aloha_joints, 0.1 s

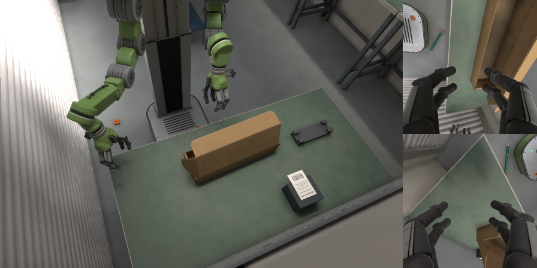R joints 33 6 59 55 76 -142 -111, 553 -401 1004, 31 20 -93, -78 61 -12, 79, tips 19 -48 147, 18 47 147, -18 46 146, -18 -47 147. L joints -21 -25 91 67 60 -148 -89, 487 42 1078, 32 -12 -94, 94 19 30, 52, tips 18 34 147, 18 -34 147, -18 -34 147, -18 34 147. Torso joints 735. Base. Camera 1030 -274 1936, -43 21 -88, 36 93 4
[-0.366, -0.432, 1.582, 1.171, 1.044, -2.579, -1.562, 0.41, 0.018, 0.034, 0.147, 0.018, -0.034, 0.147, -0.018, -0.034, 0.147, -0.018, 0.034, 0.147, 0.572, 0.113, 1.027, 0.959, 1.333, -2.477, -1.946, 0.63, 0.019, -0.048, 0.147, 0.018, 0.047, 0.147, -0.018, 0.046, 0.146, -0.018, -0.047, 0.147, 0.735, 0.000, 0.000, 0.000]

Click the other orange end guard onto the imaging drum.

[-0.367, -0.439, 1.614, 1.137, 1.046, -2.578, -1.560, 0.42, 0.018, 0.034, 0.147, 0.018, -0.034, 0.147, -0.018, -0.034, 0.147, -0.018, 0.034, 0.147, 0.584, 0.104, 1.040, 1.037, 1.138, -2.465, -1.858, 0.63, 0.019, -0.048, 0.147, 0.018, 0.046, 0.147, -0.018, 0.046, 0.146, -0.018, -0.047, 0.147, 0.734, 0.000, 0.000, 0.000]
